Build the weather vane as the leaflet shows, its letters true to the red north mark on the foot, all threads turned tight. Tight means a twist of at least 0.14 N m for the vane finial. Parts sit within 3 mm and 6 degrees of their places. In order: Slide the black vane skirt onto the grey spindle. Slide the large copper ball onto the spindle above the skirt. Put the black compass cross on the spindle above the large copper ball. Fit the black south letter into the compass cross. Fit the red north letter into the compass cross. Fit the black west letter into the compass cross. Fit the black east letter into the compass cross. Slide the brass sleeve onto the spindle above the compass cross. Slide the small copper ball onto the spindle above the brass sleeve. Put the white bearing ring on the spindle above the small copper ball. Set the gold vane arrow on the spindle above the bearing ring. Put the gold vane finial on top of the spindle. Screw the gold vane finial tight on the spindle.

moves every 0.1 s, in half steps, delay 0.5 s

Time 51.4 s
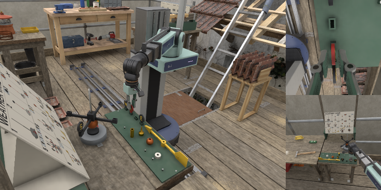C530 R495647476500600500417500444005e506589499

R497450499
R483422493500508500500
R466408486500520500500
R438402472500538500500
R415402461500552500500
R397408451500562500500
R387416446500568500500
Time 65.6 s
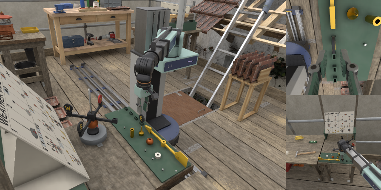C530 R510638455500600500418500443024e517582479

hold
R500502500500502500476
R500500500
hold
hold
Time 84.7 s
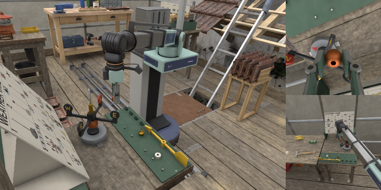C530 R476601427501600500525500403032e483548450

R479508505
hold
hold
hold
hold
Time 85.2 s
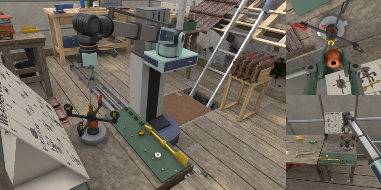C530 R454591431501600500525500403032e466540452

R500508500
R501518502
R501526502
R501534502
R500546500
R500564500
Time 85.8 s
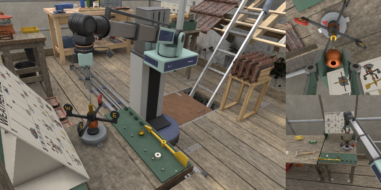C530 R453592432500600500525500403032e465541452

R500578500
R500584500
R500574500
R500554500
R500532500
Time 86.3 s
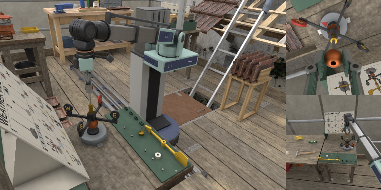C530 R453599432500600500525500403032e465548453

hold
hold
hold
R500500500500500500510
hold
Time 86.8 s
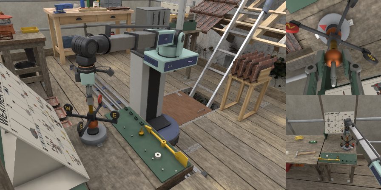C530 R453613432500600500525500403032e465559453

hold
hold
hold
hold
R528488507
R554478511500498500500
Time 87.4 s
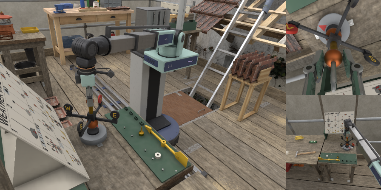C530 R453613432500600500525500403042e465560453

R591478507
R614488495500496500500
R630510477500494500500
R637530462500492500500
R638546451500490500500
R635556444500488500500
R631562439500488500500
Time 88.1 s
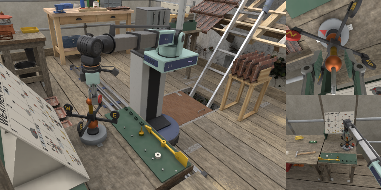C530 R459611433500600500526500403042e471558454

R627568434499490498500
R622574431499492498500
R617578429499492498500
R613582428500490500500
R609586429500490500500
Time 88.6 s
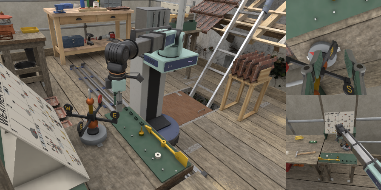C530 R488617425500600500532500405042e499564447

R602588434498492501500
R591584439498492501500
R567572456
R545554470499496498500
R523534486
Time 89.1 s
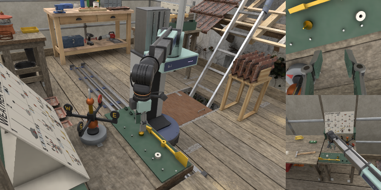C530 R509630413500600501537500407042e515575437

hold
hold
hold
hold
R498510501
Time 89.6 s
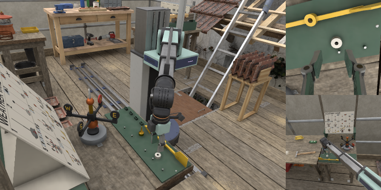C530 R526647402500600500542500409042e530590426

R498522501
R498538501
R500548500
R500548500
R500540500
R500526500
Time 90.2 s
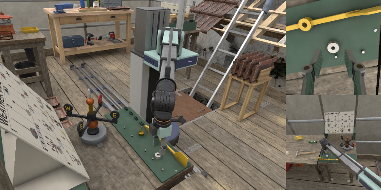C530 R527648401500600500542500409042e531590426

hold
hold
R500500500500500500474
hold
hold
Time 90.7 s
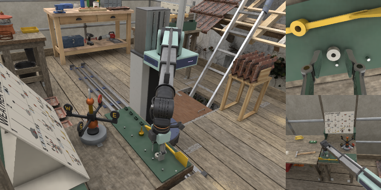C530 R527656402500600500542500409042e530598426

hold
hold
hold
hold
hold
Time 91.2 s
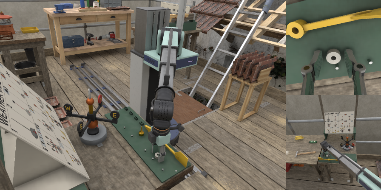C530 R527658402500600500542500409036e530599426

R500482500
R498462501
R487424504499506503500
R471396508499514503500
R444378515499526503500
R420374519499536503500
R400378521499544504500
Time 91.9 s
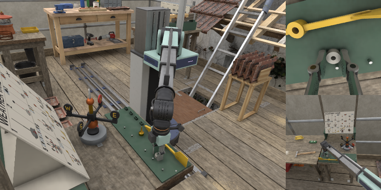C530 R527657401500600500542500409025e530597426

R389382521501550504500
R391378516502552499500
R396374510501554496500
R402370516499556492500
R403372526499558490500
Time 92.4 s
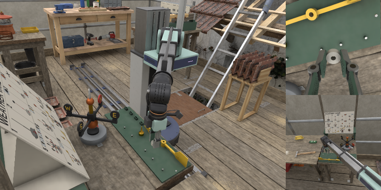C530 R520639403499600499532500405025e525582428

R397384545499564492500
R387402559500568494500
R379422573501572497500
R372438577500574500500
R369450580501574504500
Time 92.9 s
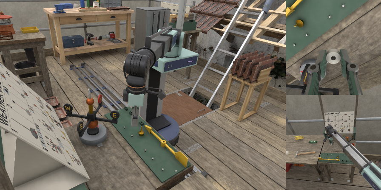C530 R497612407500600500493500400025e502556431

R369464580503572503500
R381478572504564505500
R398492560503554503500
R430508543503538503500
R458518525503522501500
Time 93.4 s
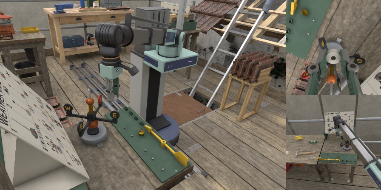C530 R477595417504600498452500412025e485544441

R480518511503510501500
R493512504
hold
hold
hold
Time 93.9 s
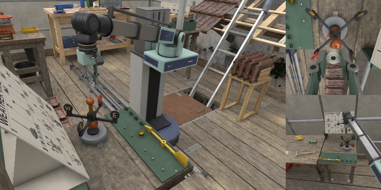C530 R455591431501600499421500439025e467540452

R501506497
R501514497
R501522497497500499500
R502526499
R500532500
R500536500500500500500
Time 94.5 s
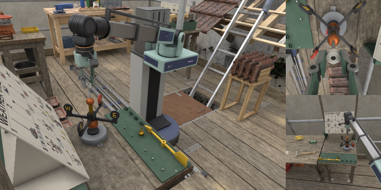C530 R452593432500600500418500443025e465542453

R500546500
R500550500
R500546500
R500536500
R500522500
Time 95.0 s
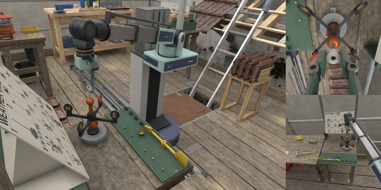C530 R453597432501600499418500443025e465547453

hold
hold
hold
hold
R500500500500500500513
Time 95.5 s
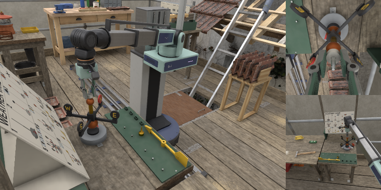C530 R453606432501600499418500443025e465553453

hold
hold
hold
hold
hold
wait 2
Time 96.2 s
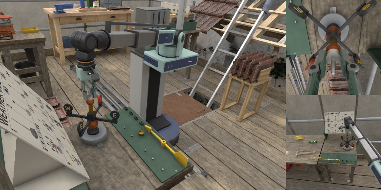C530 R453607432501600499418500443034e465554453

R516488478
R532478457
R561480443
R586494448
R612516458
R633536468
R646550476
R650558483500502500500
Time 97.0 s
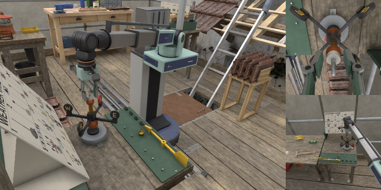C530 R455605428501600499418500443038e468552449

R652564487
R651568491
R649570492500500500500
R646574495
R644578496
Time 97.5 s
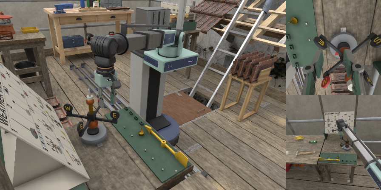C530 R478610421500600499418500443038e491558444

R642580496
R634582497
R621580497
R592570498
R561556498
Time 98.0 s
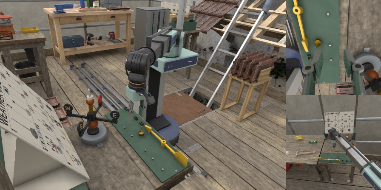C530 R505622419500600500417500444038e512567443

R532534500
hold
hold
hold
hold
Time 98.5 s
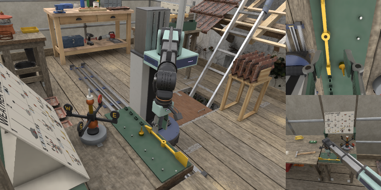C530 R532639418500600500418500443038e536583443

R500512500
R500526500
R500548500
R500562500
R500564500
R500558500
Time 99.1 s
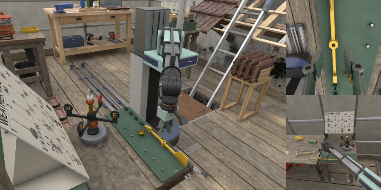C530 R535642418500600500417500443038e537585444

R500544500
R500536500
R500524500
hold
hold
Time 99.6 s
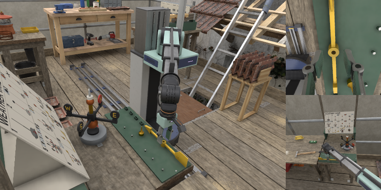C530 R535652419500600500418500443038e537592444

R500502500500500500474
R500500500
hold
hold
hold
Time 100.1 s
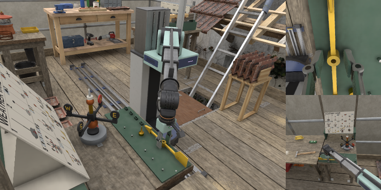C530 R534657418500600500418500443038e537598443

hold
hold
hold
R500482500
R498464501500502500500
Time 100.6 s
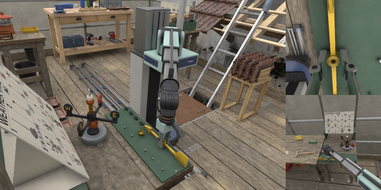C530 R534657418500600500418500443021e537598443

R490442501500510500500
R476426504500522500500
R456412507500540500500
R439400508500556500500
R425392509500568500500
R417388511500572500500
R413388512500576500500
R412388513500576500500
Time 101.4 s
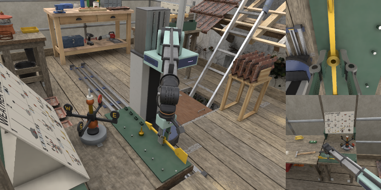C530 R533649419500600500414500449021e535589444

R412386513502576499500
R409384512502576499500
R408380514502576499500
R408378514502576499500
R406376517503576501500
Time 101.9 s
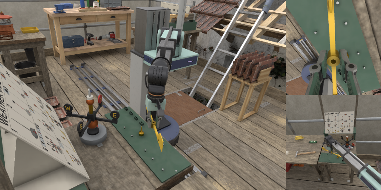C530 R519630420500600499401500487021e524574445

R404374516502578499500
R400376517502578499500
R399380519502578499500
R397394520504576499500
R396412523502576499500
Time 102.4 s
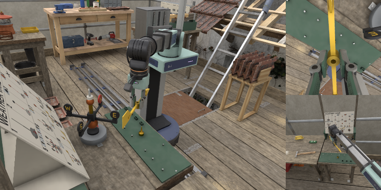C530 R502607423501600500408501539021e508554446

R396446523502576499500
R398480522500576500500
R403518520501576502500
R407546519499576504500
R418566515499570504500
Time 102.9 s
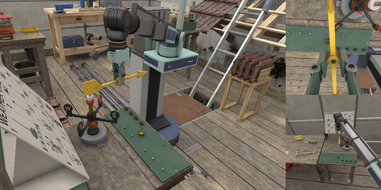C530 R480581427502600501444500583021e487530448

R432574512499560504500
R452570508499544504500
R472558505501526502500
R488536502501512502500
hold
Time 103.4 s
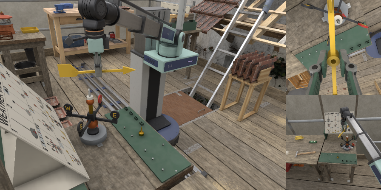C530 R462579430502600501488500599021e473530451

hold
hold
hold
R500506500
R502514499
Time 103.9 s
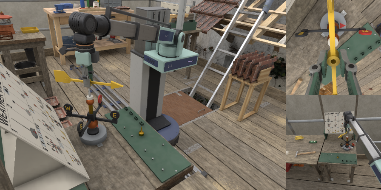C530 R453592432500600500518500598021e465541453

R502522499
R502526499
R500528500
R500530500
R500530500
R500530500
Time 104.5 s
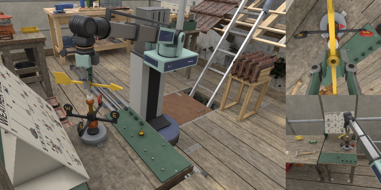C530 R453594432500600501518500598021e465542453

R500528500
R500526500
R500518500
hold
hold
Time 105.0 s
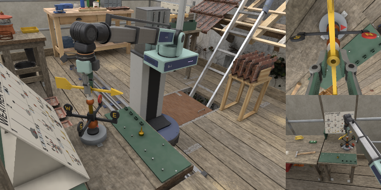C530 R453599432500600501518500598021e466547453

hold
R500500500500500500513
hold
hold
hold
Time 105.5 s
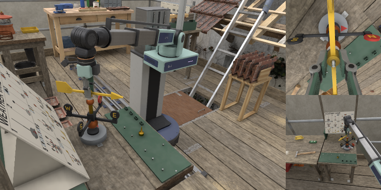C530 R453603432500600500518500598021e466551453

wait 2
R500484500
R500468500
R503442501
R509430501500496500500
R533432504500484500500
R562448509500470500500
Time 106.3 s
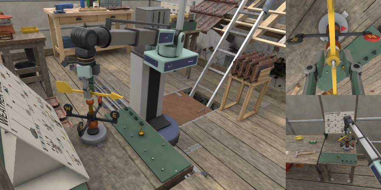C530 R453603432500600500518500598034e466551453

R602472514499452503500
R632494521499438503508
R648516526499430503500
R653538526501426502500
R639566525500428500500
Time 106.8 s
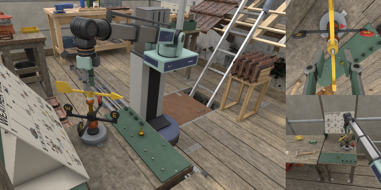C530 R454594432500600500516500599034e467542453

R623596520501430497500
R600622508501436497500
R581638496501440497500
R574646488501442497500
R571648484501446497500
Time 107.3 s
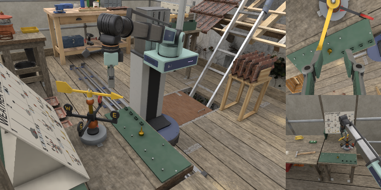C530 R478592436498600499477500597042e489542458

R566642484501452497500
R557630487499460498500
R541604490500472500500
R524576496500484500500
R512544498500492500500
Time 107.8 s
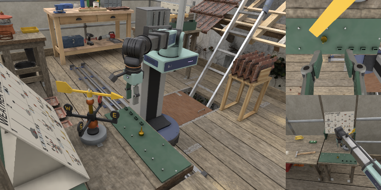C530 R498615437499600500437500578042e507562461

hold
hold
hold
hold
R500514500
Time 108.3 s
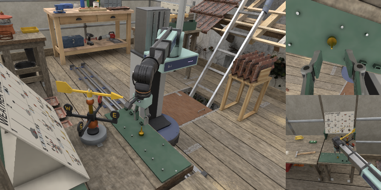C530 R509639435500600500419500559042e516583459

R500528500
R500550500
R500562500
R500564500
R500558500
R500546500
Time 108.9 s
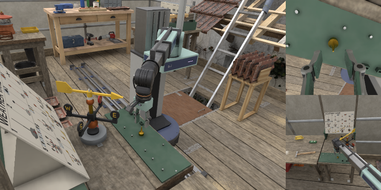C530 R509643435500600500418500558042e516586459

R500538500
R500524500
R500514500
hold
R500502500500500500473
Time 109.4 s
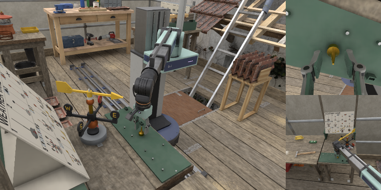C530 R509654435500600500418500558042e516596459

hold
hold
hold
hold
hold
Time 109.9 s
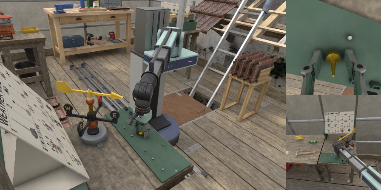C530 R509658435500600500418500558042e516599459

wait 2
R500482500
R498462501500498500500
R490428501500488500500
R477400501502476499500
R461374505502456499500
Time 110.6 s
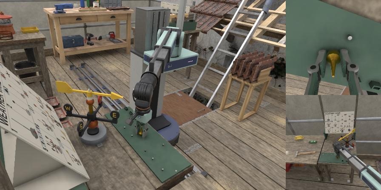C530 R509658435500600500418500558025e516599459

R453356510502440499500
R453346518502428499500
R458340527500422500500
R463342534498420501500
R461350534494420500500
